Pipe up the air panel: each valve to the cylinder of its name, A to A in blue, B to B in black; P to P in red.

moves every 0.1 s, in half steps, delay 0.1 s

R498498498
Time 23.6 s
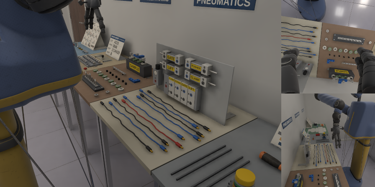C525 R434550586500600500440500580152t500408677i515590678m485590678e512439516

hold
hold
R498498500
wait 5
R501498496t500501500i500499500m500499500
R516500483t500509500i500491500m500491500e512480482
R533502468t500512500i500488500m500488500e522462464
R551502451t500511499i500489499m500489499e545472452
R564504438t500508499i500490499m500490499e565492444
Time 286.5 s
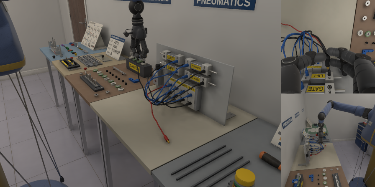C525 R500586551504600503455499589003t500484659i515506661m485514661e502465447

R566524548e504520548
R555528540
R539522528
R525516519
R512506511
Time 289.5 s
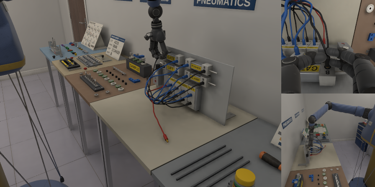C525 R526594568510599506451500587002t500484658i515505660m485513661e503470464

R516496513
R518496514
R514496513
hold
hold
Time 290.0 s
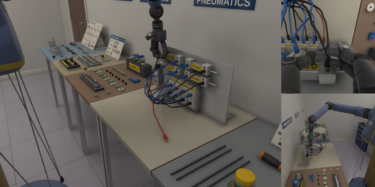C525 R527594569510599506450500587002t500485658i515505660m485513661e503471465

R507496506
R502496502
R498496500
R494496499
hold
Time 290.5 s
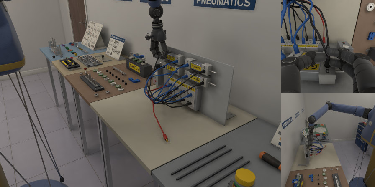C525 R527594569510599506451500587002t500485658i515505660m485513661e503471464

hold
Ri500488492
Rt500510494i500495495m500491494
Rt500499499i500508499m500502498
Rt500491502i500517500m500509500
R494496499t500490502i500518500m500510500
R492492498t500491501i500513501
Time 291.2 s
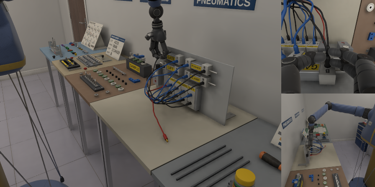C525 R527594569510599506451500587009t500482658i515512659m485516660e503471464

R491480496t500497499i500505500
R486464489500502500500m500501500
R475452470500510500500e497476473
R463448452498520500500e497474456
R454450433498528502500e498482442
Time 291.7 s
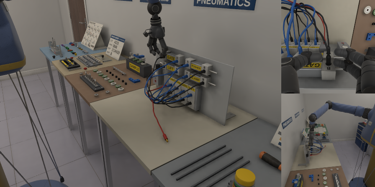C525 R524588565510599506453500588026t500475658i515524660m485524660e503467459

R451458420500534502500e493470437
R457466410500538502500e486456428
R467476403500538502500e487476422
R480486400497538504500e491502414
R491496396497538504500e490514410
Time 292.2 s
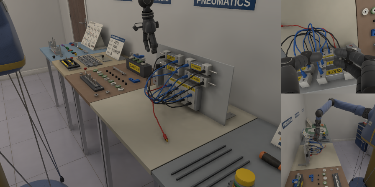C525 R513578543511599503483499598026t500475658i515524660m485524660e500458440

R501506394499538504500e486520409
R509510396500538502500e484522409
R513512397498538502500e482524409
R515512397498538502500e479528412
R515512399500538502500e475530413
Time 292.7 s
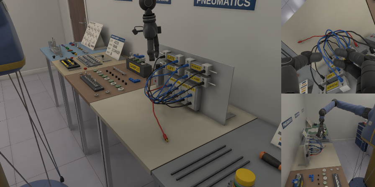C525 R514580515509600499518499598026t500475658i515524660m485524660e496462414

R515512397500538502500e471530412
R515514399500536500500e468530416
R514520401500536500500
R513532407498536500500
R511546415498536502500
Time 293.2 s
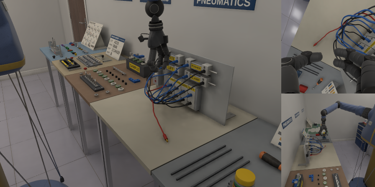C525 R519585487507600497551499586026t500475658i515524660m485524660e487470390

R510564431500536502500
R507580444500536500500
R504594460500538500500
R501598476500538500500
R499602484502538498500
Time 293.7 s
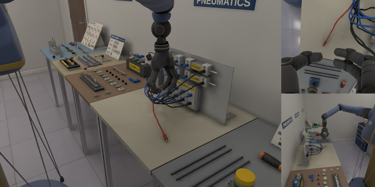C525 R522604469504600495577501563026t500475658i515524660m485524660e483481380

R501602486502538498500e508534510
R499600485502536498500e511534517
R501596486502534498500e511536517
R499590485502532498500e507534514
R498578489502530498500e507534514
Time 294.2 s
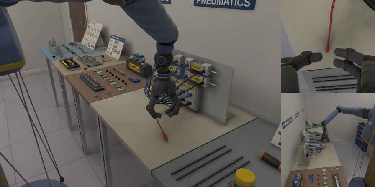C525 R523633464501600494595501533026t500475658i515524660m485524660e486491384

R497562493502520498500e503540507
R499548494502510498500e498544500
R497526495
hold
R498496502
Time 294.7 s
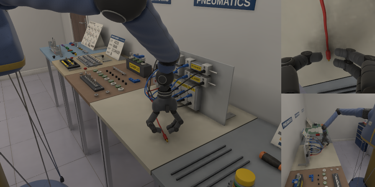C525 R523649461501600495599500517026t500475658i515524660m485524660e487499386

R498496502500500500500
R498496502502500500500
R498498502510494502500
R496500499520488504500
R496502497525484505500
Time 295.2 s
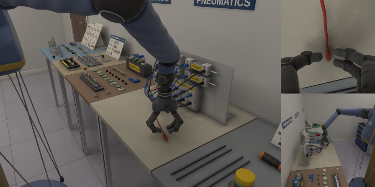C525 R523649462500600498598500519026t500475658i515524660m485524660e486499384

R498502498527484508500
R498508500523488507500
R497516504516492503500
R497522504508496502500
R497522504
